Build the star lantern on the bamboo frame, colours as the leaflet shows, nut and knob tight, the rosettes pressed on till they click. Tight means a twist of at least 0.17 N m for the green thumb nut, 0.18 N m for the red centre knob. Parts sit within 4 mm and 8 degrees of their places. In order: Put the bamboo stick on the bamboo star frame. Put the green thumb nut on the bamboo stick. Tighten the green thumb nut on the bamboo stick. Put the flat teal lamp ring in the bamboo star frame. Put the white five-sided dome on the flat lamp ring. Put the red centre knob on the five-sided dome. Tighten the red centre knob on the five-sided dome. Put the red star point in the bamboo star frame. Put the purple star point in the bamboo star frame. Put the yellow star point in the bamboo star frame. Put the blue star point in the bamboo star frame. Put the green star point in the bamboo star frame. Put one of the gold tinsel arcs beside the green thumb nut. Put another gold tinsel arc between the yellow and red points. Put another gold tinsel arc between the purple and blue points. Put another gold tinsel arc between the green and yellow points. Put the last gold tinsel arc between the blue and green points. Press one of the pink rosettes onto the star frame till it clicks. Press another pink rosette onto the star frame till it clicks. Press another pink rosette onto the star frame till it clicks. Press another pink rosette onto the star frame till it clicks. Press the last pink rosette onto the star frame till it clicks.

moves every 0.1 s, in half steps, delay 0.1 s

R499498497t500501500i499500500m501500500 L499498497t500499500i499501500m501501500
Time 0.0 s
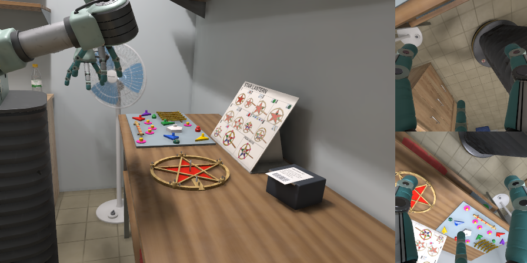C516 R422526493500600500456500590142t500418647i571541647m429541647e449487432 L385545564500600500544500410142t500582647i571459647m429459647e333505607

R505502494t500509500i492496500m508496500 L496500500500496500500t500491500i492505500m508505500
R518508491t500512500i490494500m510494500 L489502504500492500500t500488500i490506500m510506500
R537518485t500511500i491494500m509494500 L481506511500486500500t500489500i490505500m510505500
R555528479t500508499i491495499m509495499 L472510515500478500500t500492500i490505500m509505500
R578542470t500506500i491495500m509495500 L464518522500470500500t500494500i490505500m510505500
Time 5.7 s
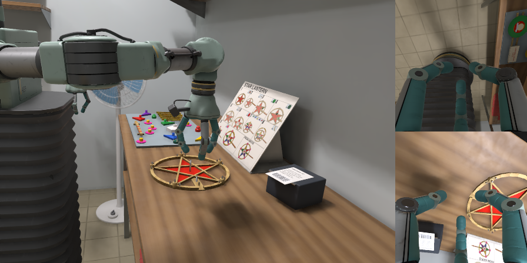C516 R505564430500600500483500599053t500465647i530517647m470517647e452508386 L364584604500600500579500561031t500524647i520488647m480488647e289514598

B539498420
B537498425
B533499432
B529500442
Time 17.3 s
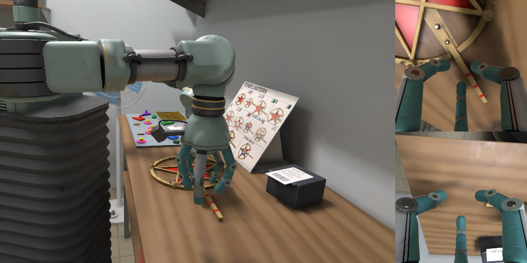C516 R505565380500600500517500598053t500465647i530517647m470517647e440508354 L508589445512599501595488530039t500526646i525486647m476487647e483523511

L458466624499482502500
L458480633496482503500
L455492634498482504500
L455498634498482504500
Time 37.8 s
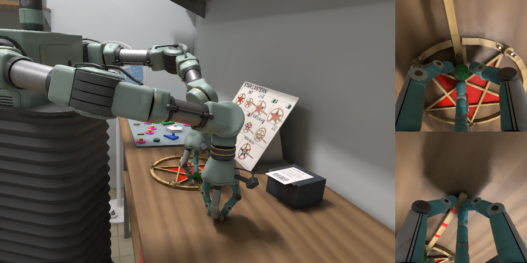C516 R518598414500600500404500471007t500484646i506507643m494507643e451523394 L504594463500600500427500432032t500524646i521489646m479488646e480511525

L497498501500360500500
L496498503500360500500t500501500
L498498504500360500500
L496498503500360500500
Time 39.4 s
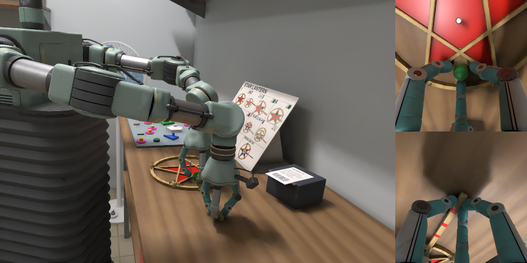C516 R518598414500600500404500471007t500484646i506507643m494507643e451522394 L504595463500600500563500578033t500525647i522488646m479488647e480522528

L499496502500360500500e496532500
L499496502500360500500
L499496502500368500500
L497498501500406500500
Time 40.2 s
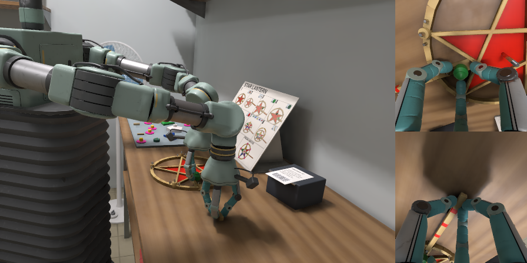C516 R518598414500600500404500471007t500484646i506507643m494507643e451523394 L504594463500600500457500590033t500525647i522488646m479488647e479529529

L496498503t500494500i496502501m505503500
L496500503
Lt500494500i496502500m505503500
L497500501500506500500t500498499m502501499
L497498501500544500500t500495498i493504497m507504497
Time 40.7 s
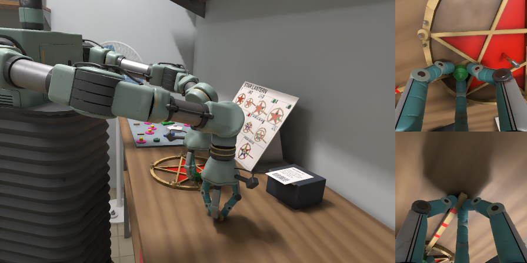C516 R518598414500600500404500471007t500484646i506507643m494507643e451523394 L504595463500600500457500590023t500519647i518490647m484490647e479529529

L497498501500588500500t500494497i492505496m508505496
L497498501500624500500t500495498i494504497m507504497
L497496501500636500500t500495498i493505497m508503497
L497496501500640500500t500494498i492505496m509503496
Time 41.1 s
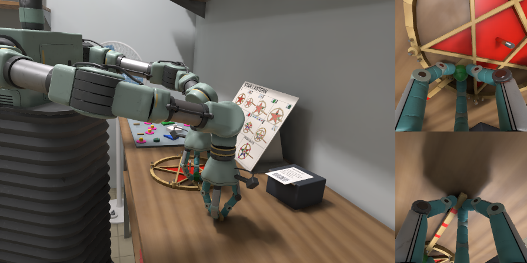C516 R518598414500600500404500471007t500484646i506507643m494507643e451523394 L504595463500600500505500600020t500517646i516490646m484492646e479527529

L497496501500640500500t500493497i491506495m511504495
L499496502498640499500t500492496i490507494m512505494
L499496502498640499500t500492496i489508494
L499496502500640500500m512505494
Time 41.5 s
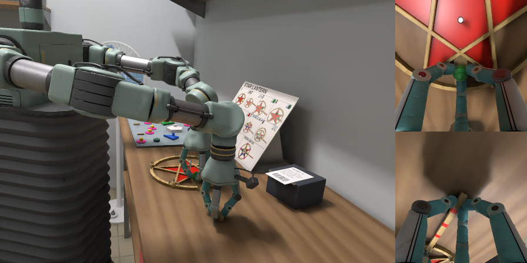C516 R518598414500600500404500471007t500484646i506507643m494507643e451523394 L504595463500600500576500565019t500517646i516491646m485492646e480523528

L497496501501640498500t500491497i488508494m513506494
L496496503501640498500t500491496i487508493m514506493
L496496503500640500500
L496496503500640500500i488508494m513505494
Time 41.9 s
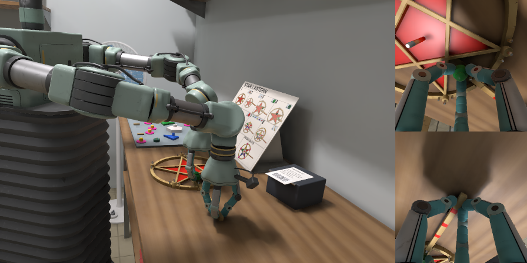C516 R518598414500600500404500471007t500484646i506507643m494507643e451523394 L504595463500600500599500489018t500517646i516491646m485492646e480519527

L499498502500640500500t500492496i489508494m512504494
L499496502500640500500t500493497i490507495m512504495
L496496503500640500500m511504495
L496496503500640500500
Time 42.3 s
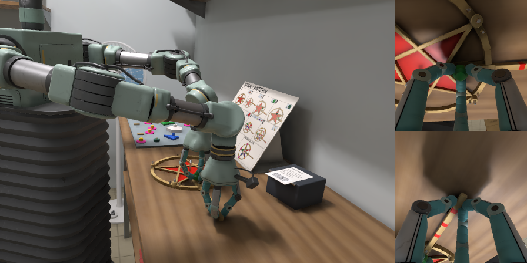C516 R518598414500600500404500471007t500484646i506507643m494507643e451523394 L504595463500600500560500420019t500517646i516491646m485492646e480516526

L496496503500640500500
L499498502500640500500
L499496502501640498500t500493497m510503495
L497496501500640500500i490507495
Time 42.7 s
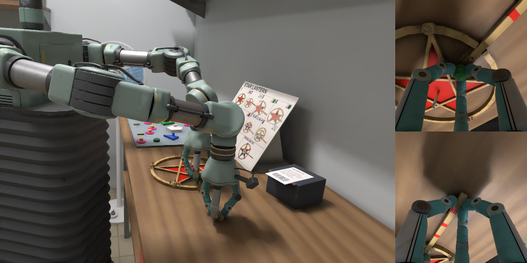C516 R518598414500600500404500471007t500484646i506507643m494507643e451523394 L504595463500600500482500402019t500517646i516491646m485492646e480513525

L497496501500640500500
L497496501500640500500
L499496502500640500500
L497496501500640500500
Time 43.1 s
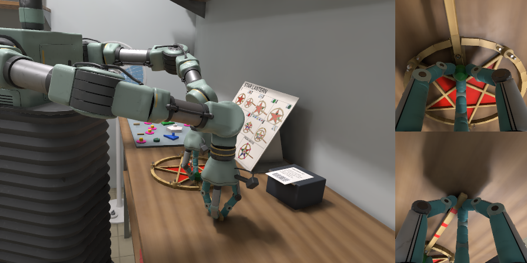C516 R518598414500600500404500471007t500484646i506507643m494507643e451523394 L504595463500600500416500446019t500517646i516491646m485492646e480511524

L497496501500640500500
L497498501500640500500
L497496501500632500500
L497496501500594500500
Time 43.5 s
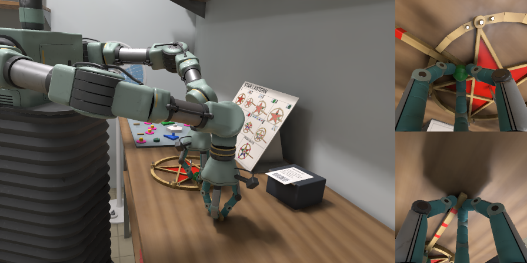C516 R518598414500600500404500471007t500484646i506507643m494507643e451523394 L504595463500600500403500524019t500517646i516491646m485492646e479509524

L499496502500550500500
Lt500494497i491506495m509503496
Lt500496498i493505496m507501497
hold
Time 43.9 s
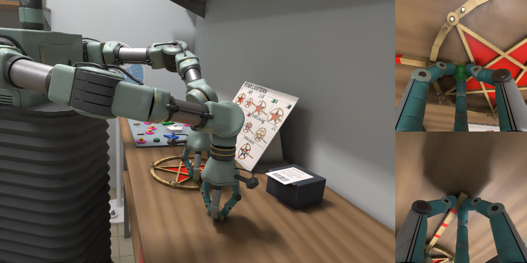C516 R518598414500600500404500471007t500484646i506507643m494507643e451523394 L504595463500600500415500553019t500517646i516491646m485491646e479509523

Li494504497m506501498
L496494503t500499499i498501499m502501499
L496492503t500501500i501500500m499500500
Lt500502500i502499500m498499500
L497494501498492499500t500503500i503498500m497498500
L497494501498454499500t500504500i503498500m497498500
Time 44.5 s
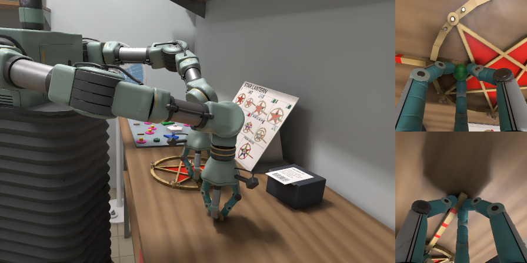C516 R518598414500600500404500471007t500484646i506507643m494507643e451523394 L504595463500600500415500553024t500519646i518490646m483491646e479508523

L497496501500410500500
L498498504500376500500t500503500m498498500
L498498504500364500500m498499500
L496498503500362500500
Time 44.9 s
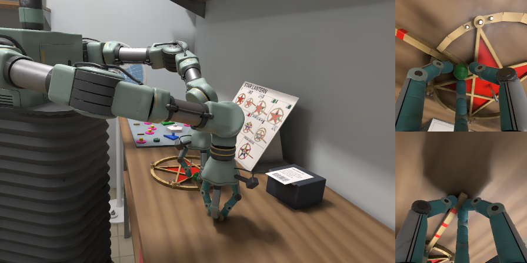C516 R518598414500600500404500471007t500484646i506507643m494507643e451523394 L504594463500600500400500505031t500523646i521488646m480489646e479509524

L496498503500360500500m499499500e501520503
L497498501500360500500
L499498502498360499500
L497496501498360499500
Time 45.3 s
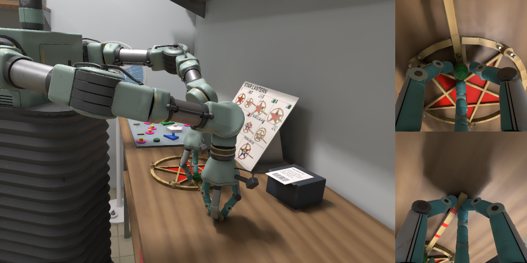C516 R518598414500600500404500471007t500484646i506507643m494507643e451523394 L504594463500600500428500431032t500524646i521488646m479488646e480511525

L496498503500360500500
L496496503500360500500
L499498502500360500500
L499496502500360500500
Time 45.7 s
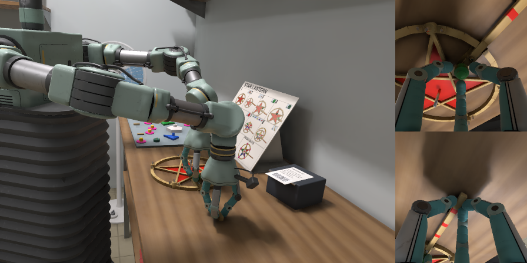C516 R518598414500600500404500471007t500484646i506507643m494507643e451523394 L504594463500600500501500400032t500524646i521488646m479488646e480513526

L497498501500360500500
L496498503500360500500
L497498501500360500500
L497496501500360500500
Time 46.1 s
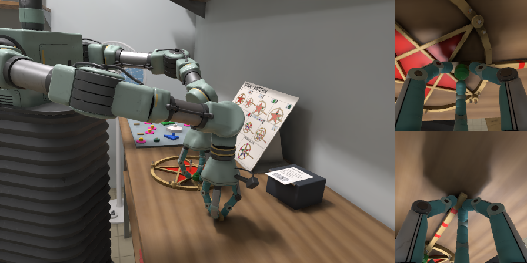C516 R518598414500600500404500471007t500484646i506507643m494507643e451523394 L504595463500600500574500432032t500524646i521488646m479488646e480515526

L499496502500360500500e499528502
L496498503500360500500
L496498503500362500500
L497498501500362500500
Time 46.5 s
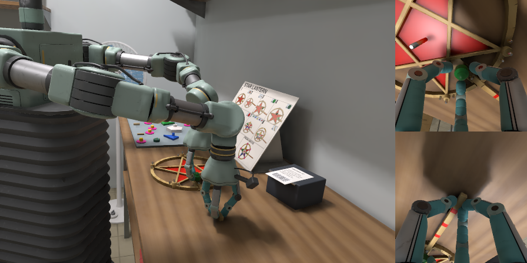C516 R518598414500600500404500471007t500484646i506507643m494507643e451523394 L504594463500600500600500508032t500524646i521488646m479488646e480519527

L497498501500360500500
L499498502500360500500
L497498501500360500500
L499498502500360500500
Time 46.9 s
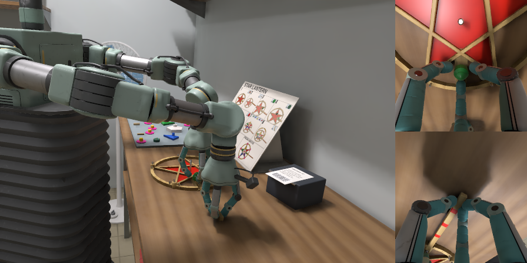C516 R518598414500600500404500471007t500484646i506507643m494507643e451523394 L504595463500600500563500578032t500524646i521488646m479488646e480522528

L497496501501360498500
L496498503500360500500
L496496503500368500500
L498498504500406500500
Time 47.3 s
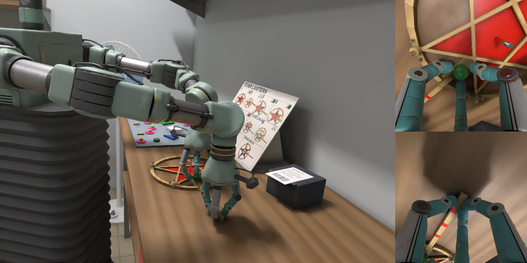C516 R518598414500600500404500471007t500484646i506507643m494507643e451523394 L504594463500600500486500599032t500524646i521488646m479488646e480526529

L499498502500450500500
hold
hold
L497496501
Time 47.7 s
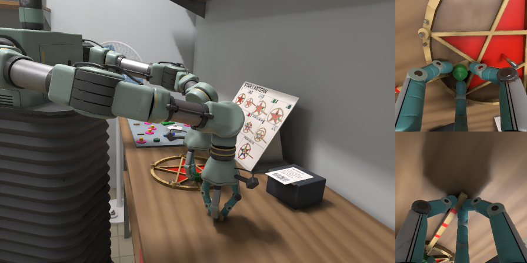C516 R518598414500600500404500471007t500484646i506507643m494507643e451523394 L504594463500600500456500590032t500524646i521488646m479488646e479528529

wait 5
Lt500496500i496502500m504502500
L497500501
Lt500496500i496502500m504503500
L497500501500508500500t500496500i496502500m504503500
L499500502500546500500t500495498i492505496m508505496
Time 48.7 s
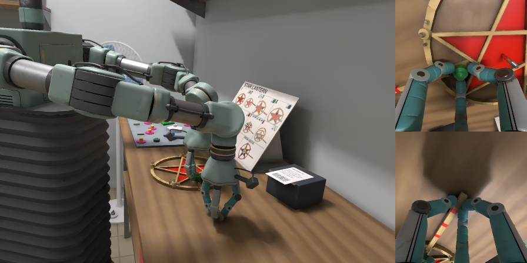C516 R518598414500600500404500471007t500484646i506507643m494507643e451523394 L504595463500600500456500590025t500520646i518490646m482489646e479529529

L499498502500590500500t500488494i483510490m517510490
L499498502500624500500t500484491i479513486m521512486
L497496501499636497500t500486493i481511488m520510488
L497496501498638499500t500485492i480512487m521510487
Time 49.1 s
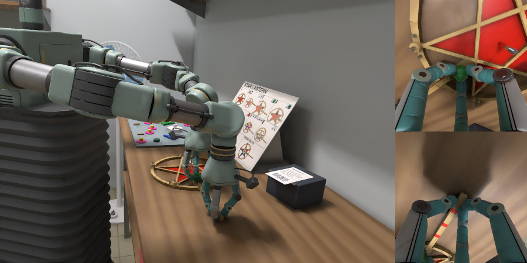C516 R518598414500600500404500471007t500484646i506507643m494507643e451523394 L504595463500600500495500600018t500517645i515491645m484492645e479526528

L497496501500640500500t500484492i478513486m522511486
L499496502500640500500m523511486
L497496501500640500500i478514485
L497496501500640500500
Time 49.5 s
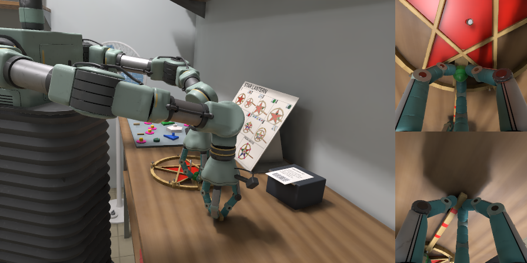C516 R518598414500600500404500471007t500484646i506507643m494507643e451523394 L504595463500600500569500572018t500516645i515491645m485492645e480522528

L497496501500640500500
L497496501500640500500i479514486
L497496501500640500500
L497496501500640500500
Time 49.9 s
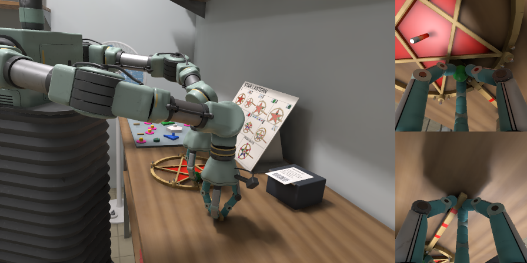C516 R518598414500600500404500471007t500484646i506507643m494507643e451523394 L504595463500600500600500499018t500516645i515491645m485492645e480518527

L496496503500642500500
L496496503500642500500
L498496504500640500500
L498496504500640500500
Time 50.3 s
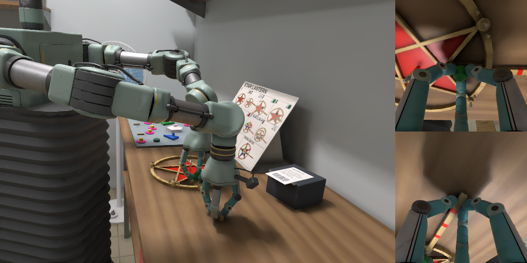C516 R518598414500600500404500471007t500484646i506507643m494507643e451523394 L504595462500600500567500426018t500516645i515492645m485492645e480515526

L499496502500640500500
L497496501500640500500
L497496501500640500500
L497496501501640498500
